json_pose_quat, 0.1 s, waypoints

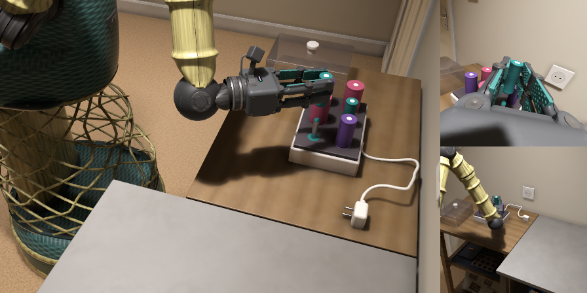R 731 -294 182, 92 38 -1, 38 -92 -2, 23. Camera 685 -1052 700, -13 72 -68, 98 20 2
{"arm": {"position": [0.731, -0.294, 0.182], "rotation": [0.143, -0.700, -0.131, -0.688], "gripper": 0.023}}

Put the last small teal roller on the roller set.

{"arm": {"position": [0.731, -0.295, 0.153], "rotation": [0.143, -0.693, -0.143, -0.692], "gripper": 0.016}}
